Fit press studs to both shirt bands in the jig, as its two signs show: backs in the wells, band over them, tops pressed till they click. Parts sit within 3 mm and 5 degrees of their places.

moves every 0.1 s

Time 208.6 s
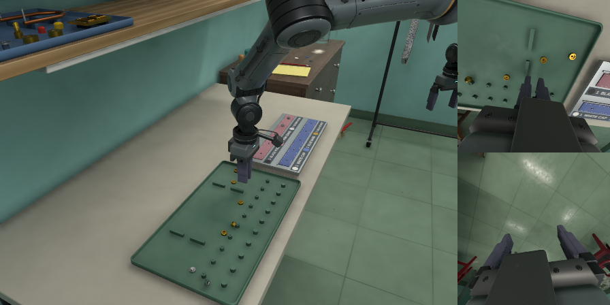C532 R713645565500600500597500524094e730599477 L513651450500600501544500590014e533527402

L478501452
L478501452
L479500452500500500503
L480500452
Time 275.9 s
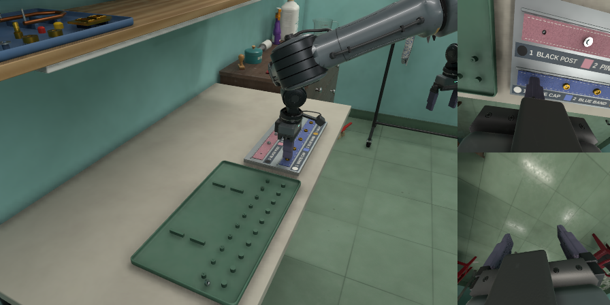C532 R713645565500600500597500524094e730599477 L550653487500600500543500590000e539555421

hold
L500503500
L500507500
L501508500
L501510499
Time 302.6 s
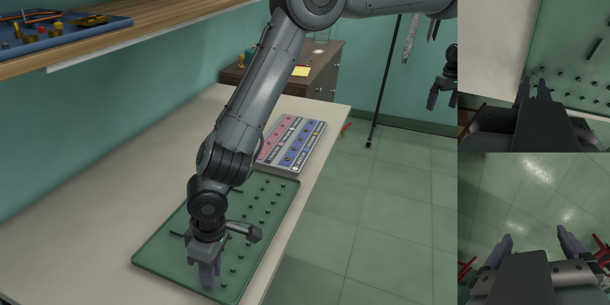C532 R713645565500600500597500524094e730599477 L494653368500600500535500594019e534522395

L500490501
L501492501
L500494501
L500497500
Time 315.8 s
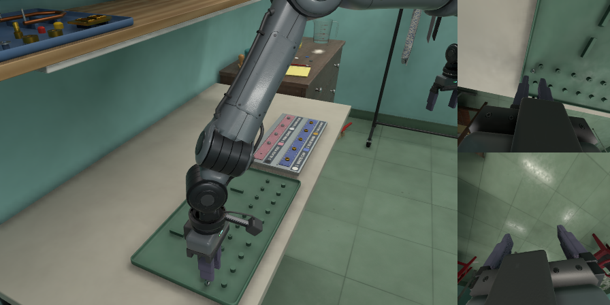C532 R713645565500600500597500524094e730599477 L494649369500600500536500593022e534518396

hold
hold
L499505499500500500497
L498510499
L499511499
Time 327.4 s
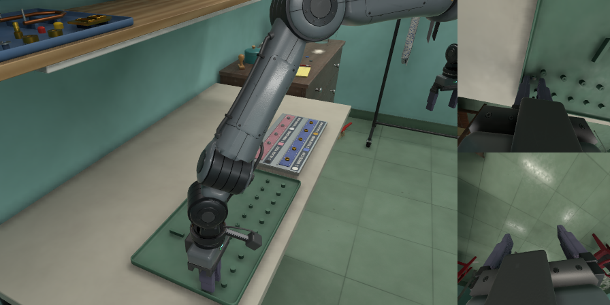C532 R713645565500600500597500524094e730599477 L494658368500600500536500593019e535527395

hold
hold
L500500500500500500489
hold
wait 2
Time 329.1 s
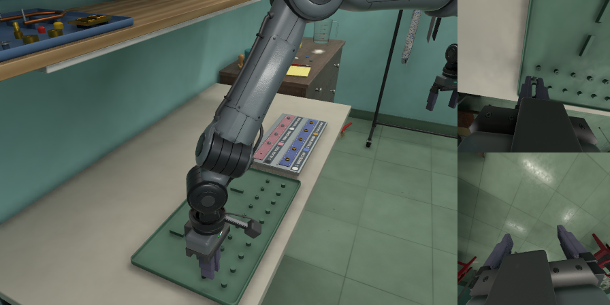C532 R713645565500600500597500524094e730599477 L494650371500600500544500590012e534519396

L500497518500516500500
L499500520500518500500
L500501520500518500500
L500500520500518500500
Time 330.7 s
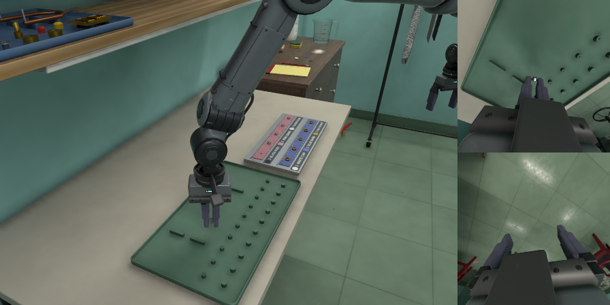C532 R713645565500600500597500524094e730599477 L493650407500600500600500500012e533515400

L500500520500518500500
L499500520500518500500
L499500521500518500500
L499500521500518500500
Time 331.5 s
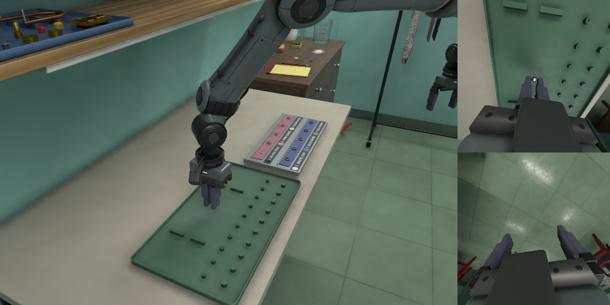C532 R713645565500600500597500524094e730599477 L492650425500600500585500448012e533520401

L499504519500516500500
L499507519500513500500
L500509519500509500500
L501508514500506500500
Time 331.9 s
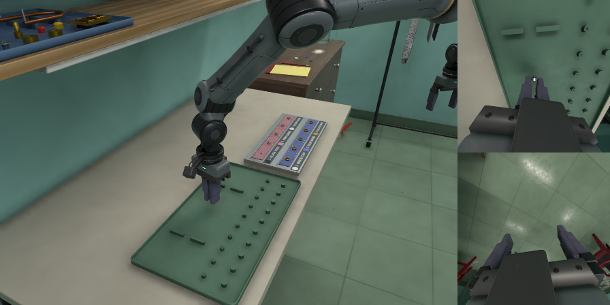C532 R713645565500600500597500524094e730599477 L492654433500600500575500434012e533528401

L500505507
L499502502500501500500
L499500501
hold
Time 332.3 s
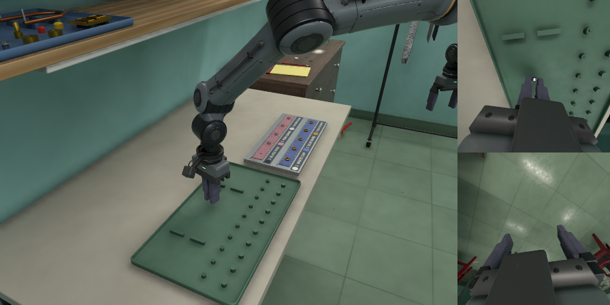C532 R713645565500600500597500524094e730599477 L491654434500600500574500432012e534531401

hold
L501505500
L501510500
L502510500
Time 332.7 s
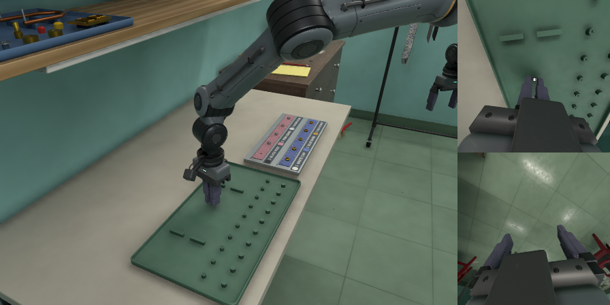C532 R713645565500600500597500524094e730599477 L492657434500600500574500432012e534534402

L501506500500500500510
L499503500500500500508
L499501500
hold
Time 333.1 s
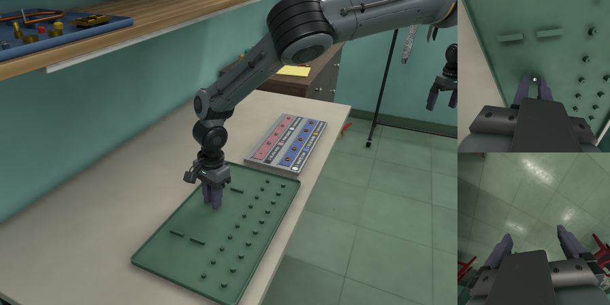C532 R713645565500600500597500524094e730599477 L492658434500600500574500432022e534536402

hold
hold
hold
hold
L501493500
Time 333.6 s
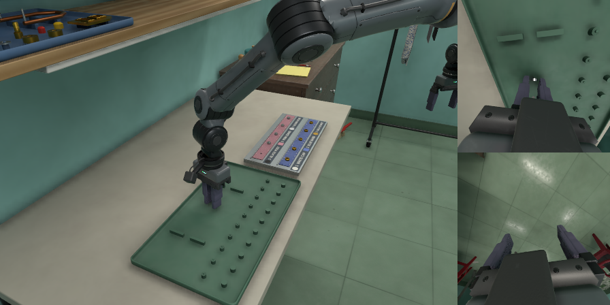C532 R713645565500600500597500524094e730599477 L492658434500600500574500432020e534536402

L501486501498500502500
L499488500493500506500
L499495499489500510500
L501499500487500512500
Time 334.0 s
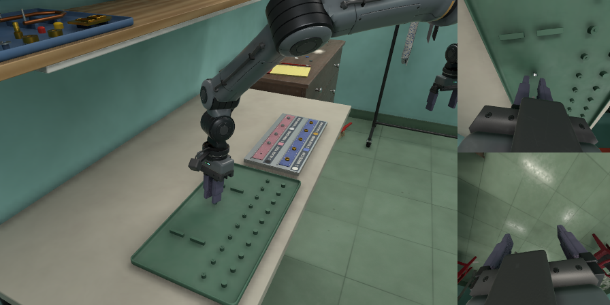C532 R713645565500600500597500524094e730599477 L492654434489599488574500432020e534532402

L500499499487500513500
L499499499487500513500
L499499500487500513500
L500499500487500512500
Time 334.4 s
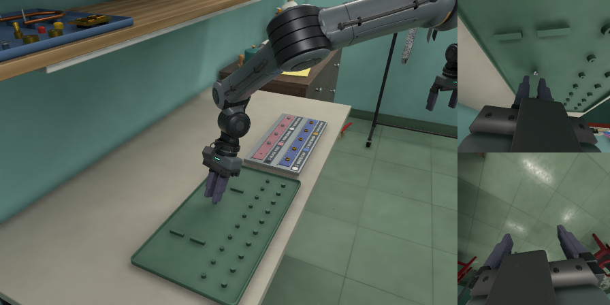C532 R713645565500600500597500524094e730599477 L492653434471590469574500432020e535540405

L500499500486500512500
L500498500486500513500
L500498500487500513500e508525522
L500497500487500513500
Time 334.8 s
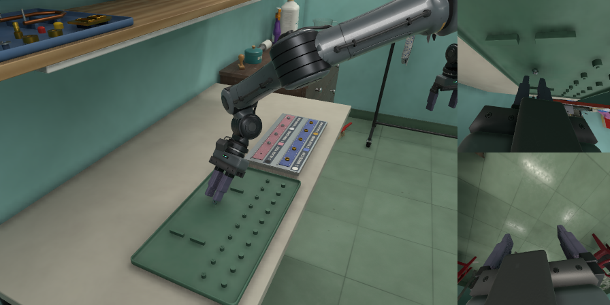C532 R713645565500600500597500524094e730599477 L492653434456575451574500432020e538552412

L500497501487500513500
L502500501490500509500e508516527
L502500501493500506500e503502528
L501499501494500506500e502496530
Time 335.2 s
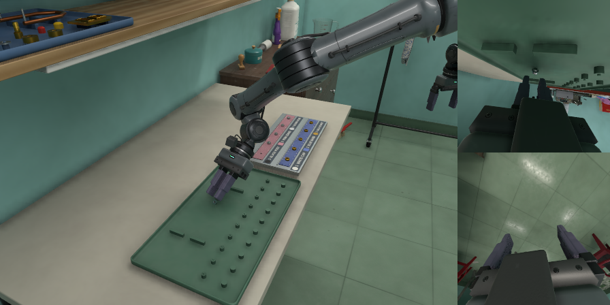C532 R713645565500600500597500524094e730599477 L492652434447561442574500432020e540558424

L501499500494500505500e503495532
L500497499495499505500e503494531
L499497499495499505500e506498527
L498497499496500504500e505500519
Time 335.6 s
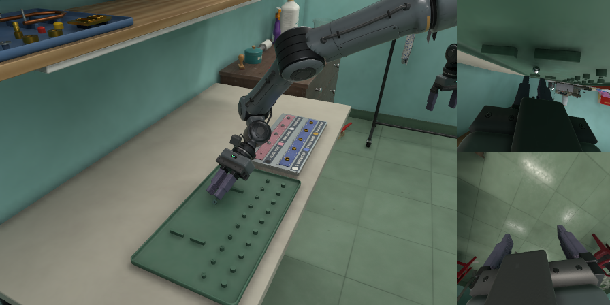C532 R713645565500600500597500524094e730599477 L492651435443552437574500433020e542556437

hold
hold
hold
hold
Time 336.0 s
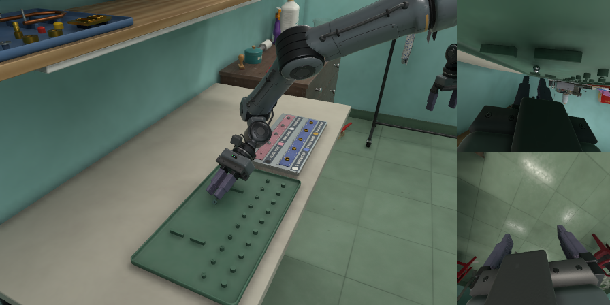C532 R713645565500600500597500524094e730599477 L492651434442551437574500433020e542556439

L501505500500502500500
L501509499500503500500
L501510499
L500509500
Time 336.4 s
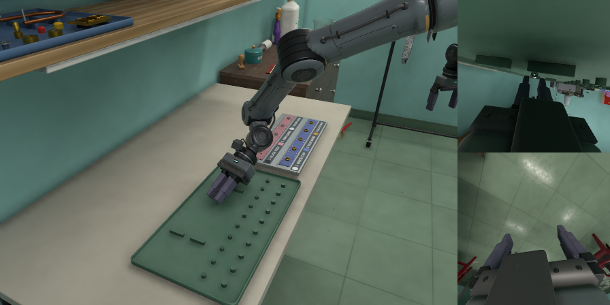C532 R713645565500600500597500524094e730599477 L492654434441551438572500431020e543557439

L500507501
L500504501
L500502500
hold
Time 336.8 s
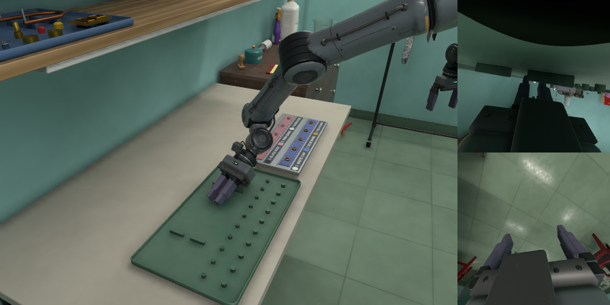C532 R713645565500600500597500524094e730599477 L492656434441551438572500431020e544559440

hold
L500500500500500500488
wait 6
L500500499500500500495
hold
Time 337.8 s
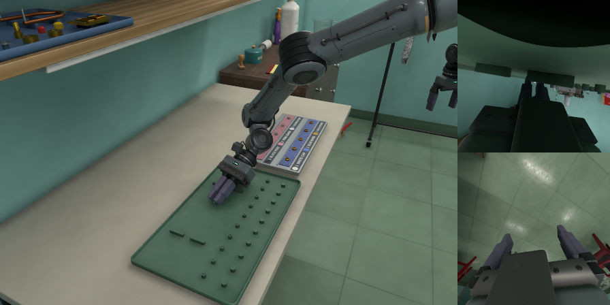C532 R713645565500600500597500524094e730599477 L492656434440551438572500431012e544559440

L500500500500500500504
hold
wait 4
L500490500
L500481500
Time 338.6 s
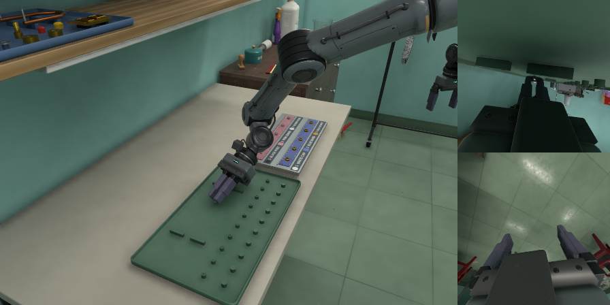C532 R713645565500600500597500524094e730600477 L492653434440552438572500431012e543558439

L501480502502498500500e491481500
L505484504505495500500e492477506
L508491506508491500500e494478506
L509497505511488500500e495483504
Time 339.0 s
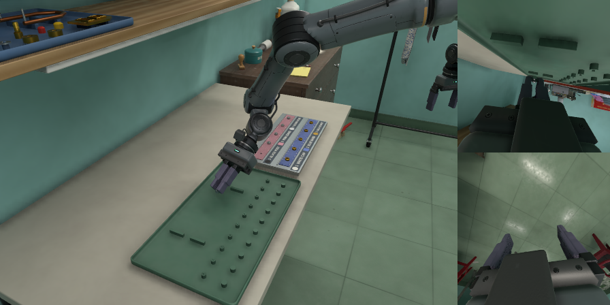C532 R713645565500600500597500524094e730599477 L495648436446557438578507438012e540549440

L510501506512486499500e496486501
L511502507513486499500
L511502507513487500500
L511502507513487500500
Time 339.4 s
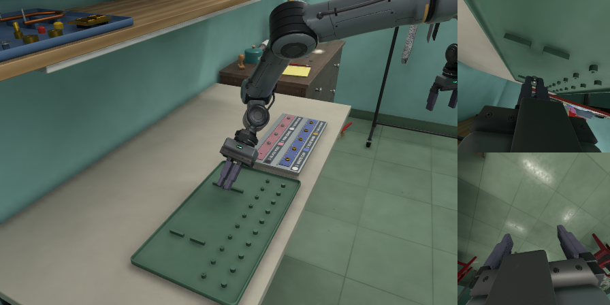C532 R713645565500600500597500524094e730599477 L499648439459569441589517458012e537543438

L511501508512487500500
L511501509512487499500
L511502509513487499500
L510502508513487500500
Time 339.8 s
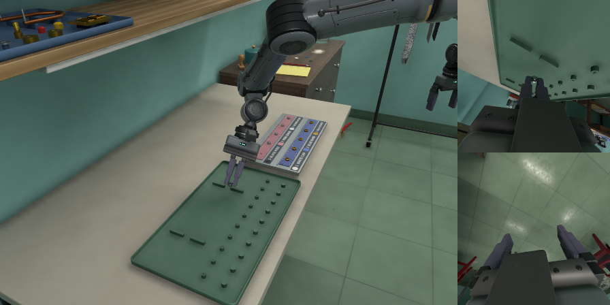C532 R713645565500600500597500524094e730599477 L504649443470580448595523481012e535540432

L510501508513487500500
L511501509513487499500
L511501509513487499500
L510501509513487500500
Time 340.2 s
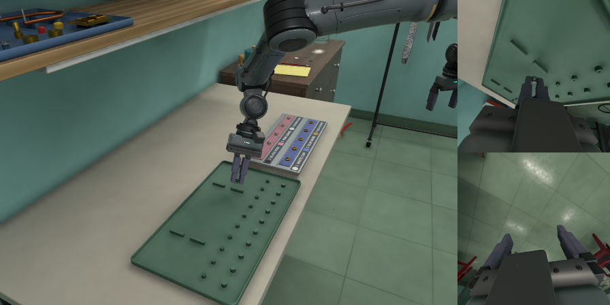C532 R713645565500600500597500524094e730599477 L509649447480589460597525506012e533537425

L510501510513487500500
L510501509513487499500
L510501509513487499500
L509501509513487500500
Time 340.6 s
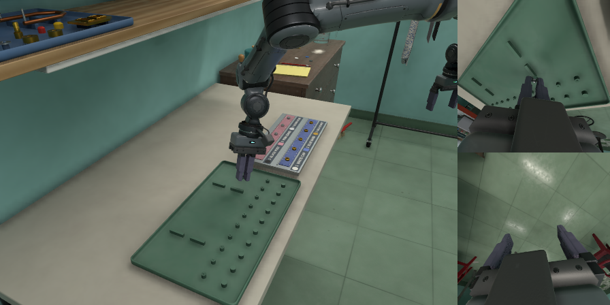C532 R713645565500600500597500524094e730599477 L513650451486596475593521530012e532533417

L510500510513487500500
L510500510513487499500
L509500510513487499500
L509500510513487500500
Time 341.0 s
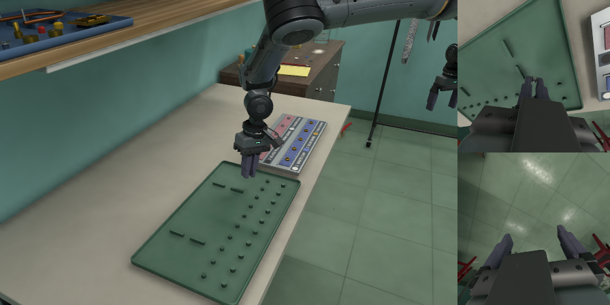C532 R713645565500600500597500524094e730599477 L517650456489599492585513551012e532530410

L509501510513487500500
L509501510512487500500
L509502510512487500500
L509504510511488501500
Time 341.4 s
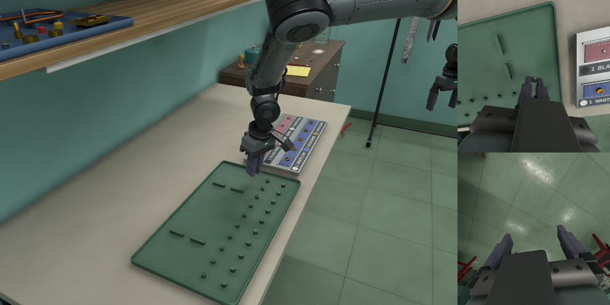C532 R713645565500600500597500524094e730599477 L521651461488599508572503569012e533527404

L511508511508491502500
L513511512505493503500
L510509509503495502500
L505505504
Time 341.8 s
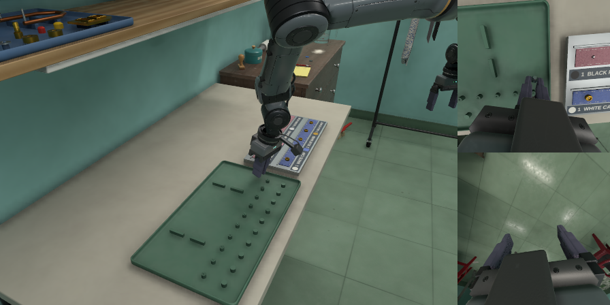C532 R713645565500600500597500524094e730599477 L526654465484598514565500576012e533529406

L501502501500499501500
L500500501500500501500
hold
hold
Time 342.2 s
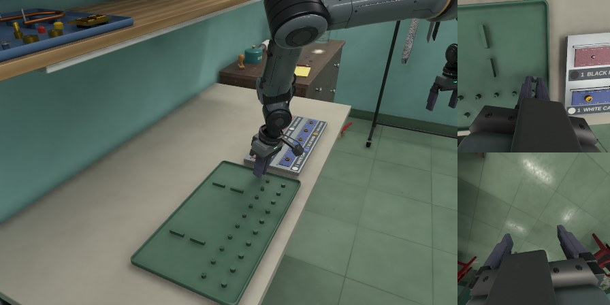C532 R713645565500600500597500524094e730599477 L526655465483598514565500576012e533530406

L500505499
L501510499
L501510500
L500507500500500500510
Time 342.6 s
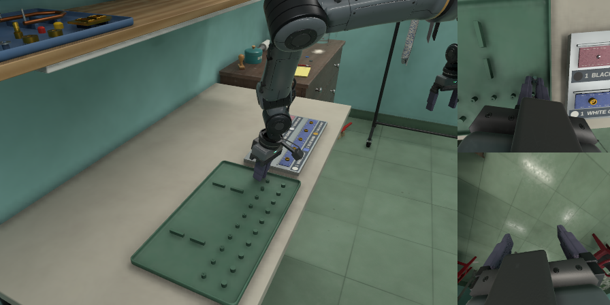C532 R713645565500600500597500524094e730599477 L526658465483598514565500576012e533531408

L500503500500500500508
hold
hold
hold
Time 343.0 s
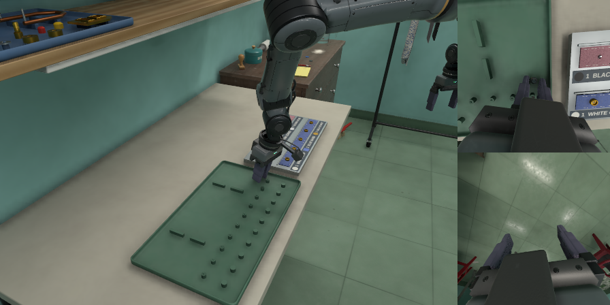C532 R713645565500600500597500524094e730599477 L526658465483598514565500576020e533532408

hold
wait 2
L500494500
L500488500500500499500
L499489501497500496500
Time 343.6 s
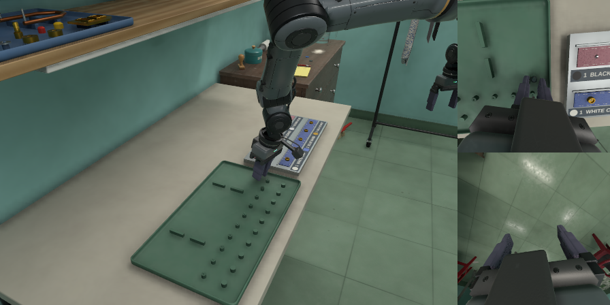C532 R713645565500600500597500524094e730599477 L526656465484598514565500576020e533530407

L498493502494500493500
L498497503492500491500
L498500502492500491500
L499500501494500494500
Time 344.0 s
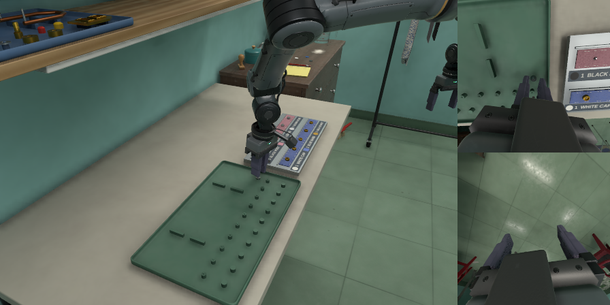C532 R713645565500600500597500524094e730599477 L525654466496600504565500576020e532532411

L500500500496500496500
hold
hold
hold
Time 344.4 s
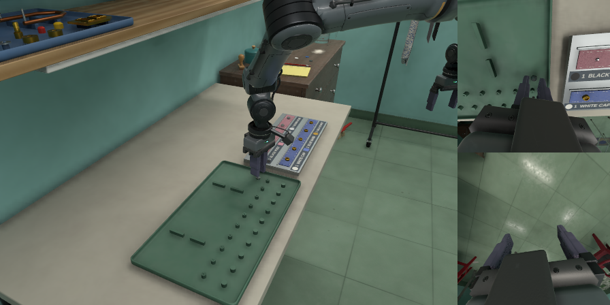C532 R713645565500600500597500524094e730599477 L525654466500600500565500576020e532533413

L500505500
L500509500
L500510500
L500509500
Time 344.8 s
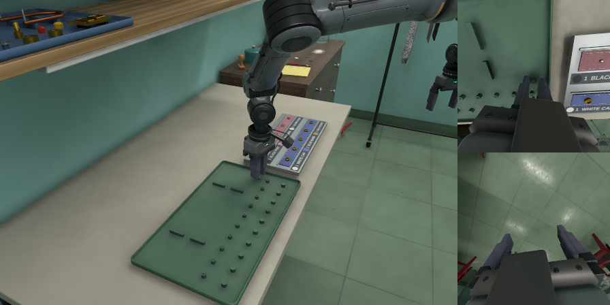C532 R713645565500600500597500524094e730599477 L525657466500600500565500576020e533534414

L500507500
L500504500
hold
hold
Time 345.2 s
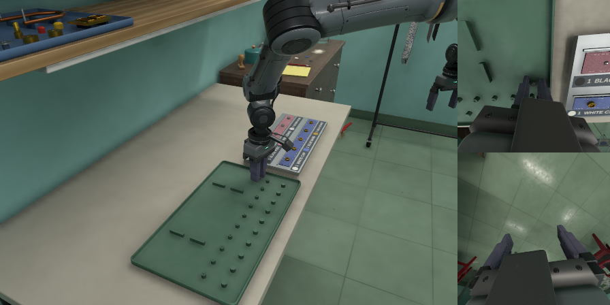C532 R713645565500600500597500524094e730599477 L525659466500600500565500576020e533535415

L500500500499500500488
hold
hold
hold
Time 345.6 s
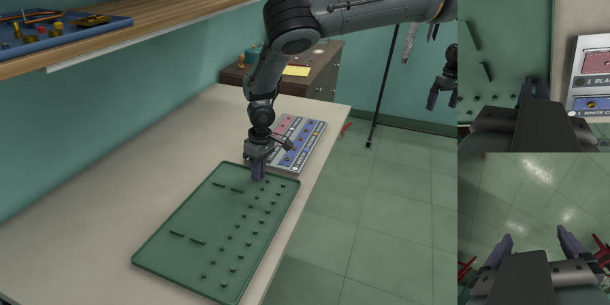C532 R713645565500600500597500524094e730599477 L525659466500600499565501576012e533536416

hold
hold
L500500500500500500495
hold
L500500500500500500504
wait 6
L500492500
L500484501
